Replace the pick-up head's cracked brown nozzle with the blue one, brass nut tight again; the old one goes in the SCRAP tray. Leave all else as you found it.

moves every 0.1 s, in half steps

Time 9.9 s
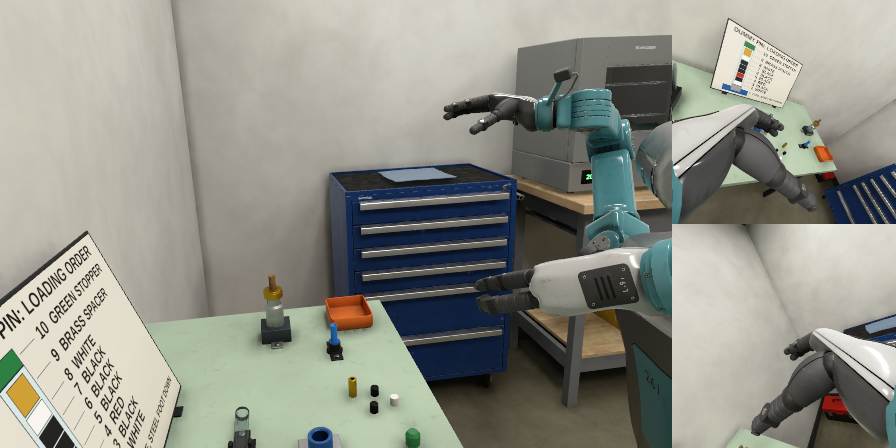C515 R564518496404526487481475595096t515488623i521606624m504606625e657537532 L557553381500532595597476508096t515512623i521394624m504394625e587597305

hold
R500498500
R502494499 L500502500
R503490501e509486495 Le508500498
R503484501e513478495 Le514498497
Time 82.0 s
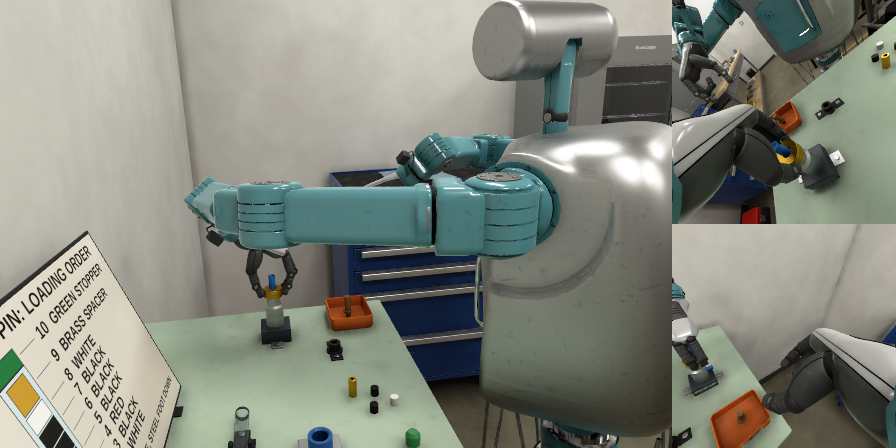C515 R516575518457583466438500578032t515514625i515579626m506543574e601545569 L468598486500600502402500479030t515476624i521429625m504432624e481543425

L504500500496590500500
L504500498496546500500
hold
hold
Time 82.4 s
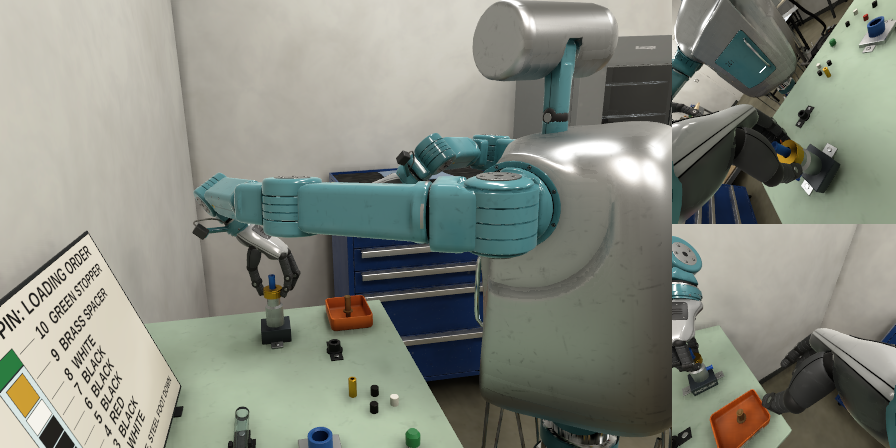C515 R516576518457583465438500578032t515514625i515579626m506543574e601545569 L468598486501600501402501519030t516476624i521430625m504433624e486544439

hold
L500500500500500500500
hold
hold
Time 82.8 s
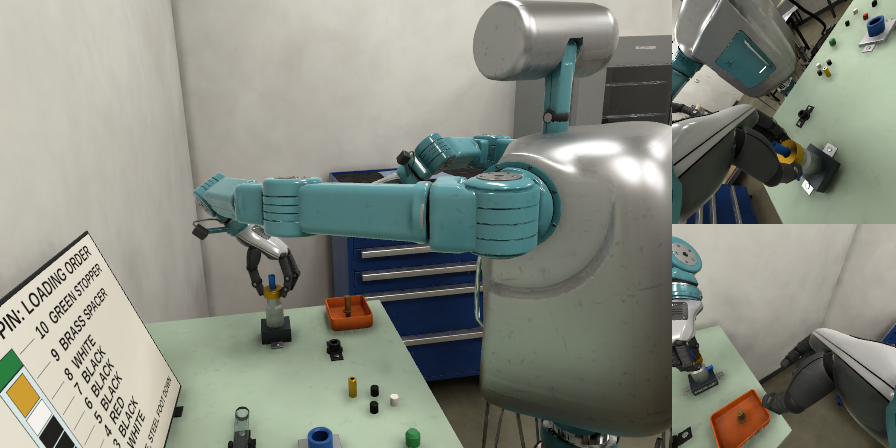C515 R516576518457583465438500578032t515514625i515579626m506543574e601545569 L468598486501600502402501519030t516476624i521430625m504433624e486544439

hold
L500500500500500500500
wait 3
L502500499498498501500t500487497i500509498m500502499
L503500496496496502500t500496500i500503500m500501500
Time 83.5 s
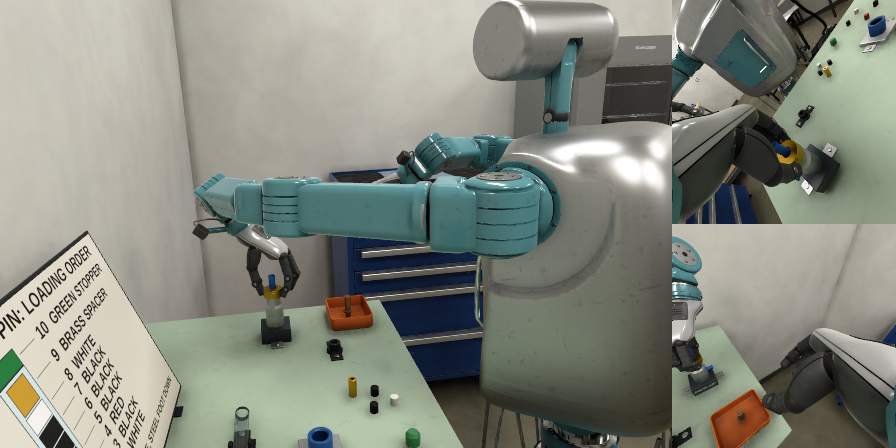C515 R516576518457583465438500578032t515514625i515579626m506543574e601545569 L468598486501600501402501518030t515476624i521430625m504433624e486544439

L503500496496486502500t500501500i500499500m500499500
L501500497498472501500t501501500i500498500m500498500
L499500498500440500500t501501500i500497500m500497500
L499500498500408500500t501501500i500497500m500497500e466498394
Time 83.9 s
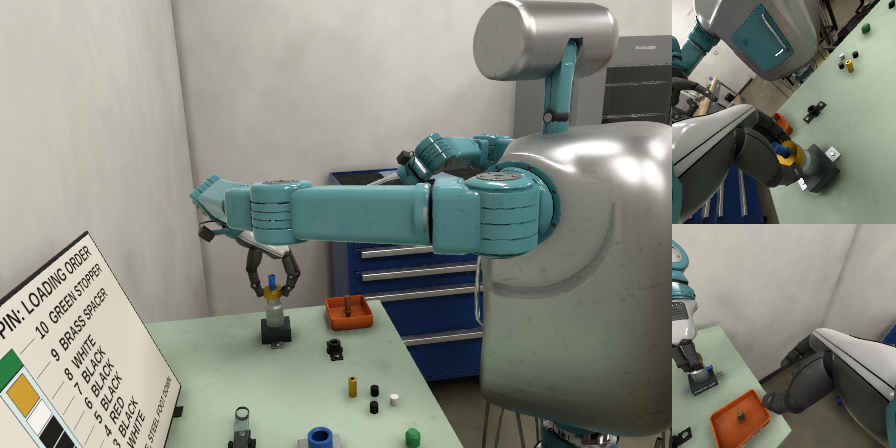C515 R516576518457583465438500578032t515514625i515579626m506543574e601545569 L468598485499600500401499487035t515479624i521427625m504430624e483544431

L499500498500392500500t501503500i500496500m500496500
L502498499500388500500t501503500i500498500
L502498499502388499500t500503500m500496501e490484379
L500498500502390499500i500499500
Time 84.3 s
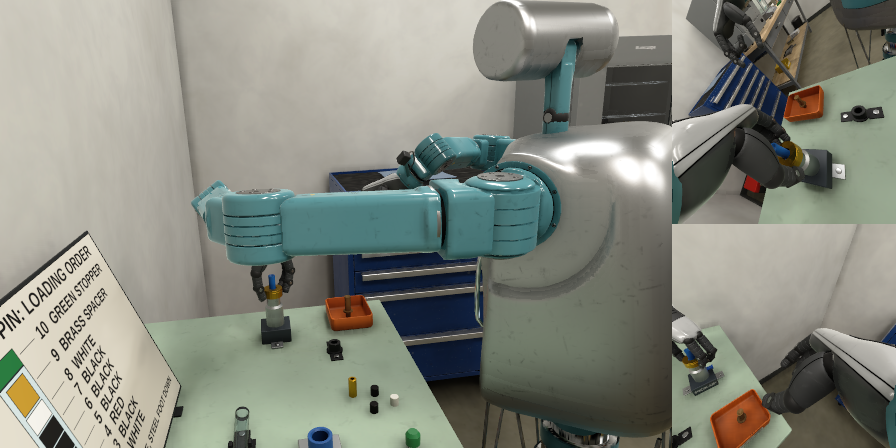C515 R516576518457583465438500578032t515514625i515579626m506543574e601545569 L468598485499600498441498419042t516482624i521425625m504426625e478542406

L500498500502400499500m500497501e505468419
L500498500503410501500
L500500500503418501500e509460460
L500500500502424499500
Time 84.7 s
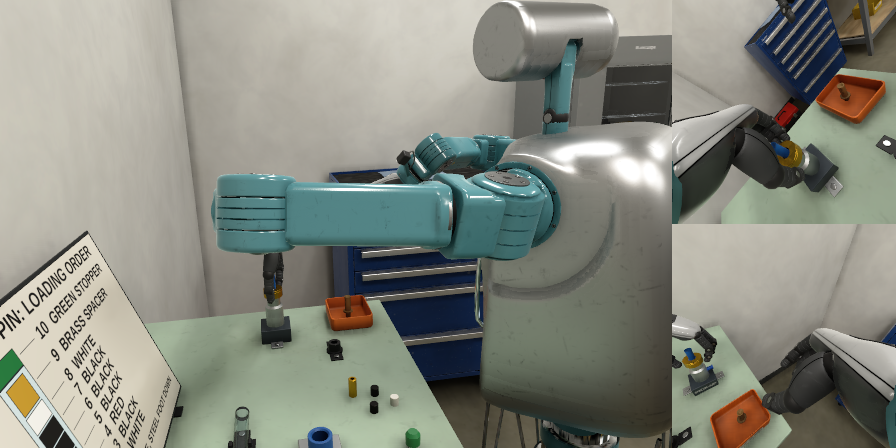C515 R516575518457583465438500578032t515514625i515579626m506543574e601545569 L468598485500600499502499400044t516483624i521424625m504424625e479535393

L502500499502428499500e504478491
L503500501502426499500
L500500500500422500500
L499498503501416502500
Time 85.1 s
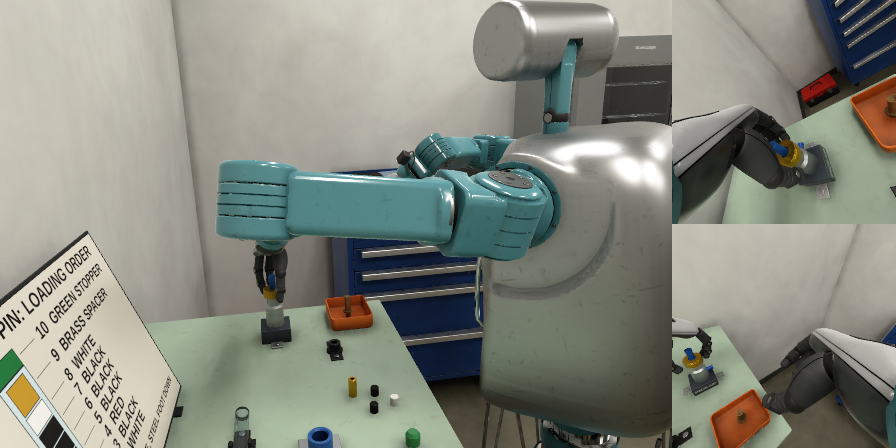C515 R516575518457583465438500578032t515514625i515579626m506543574e601545569 L468598485500600499554499416044t516483624i521424625m504424625e480531393

L499498503501408502500
L499500503501398502500
L498500501500390500500e498496589
L498500501500388500500
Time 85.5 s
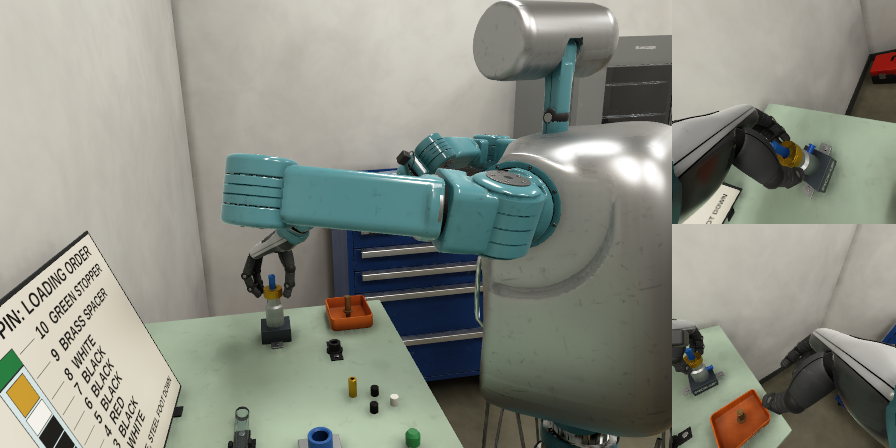C515 R516575518457583466438500578032t515514625i515579626m506543574e601545569 L468598485501600500597500475044t516483624i521424625m504424625e479531406

L500500500498388501500e510502603
L502500499498388501500
L502500499498388501500e521510593
L502502499497388499500e530492593
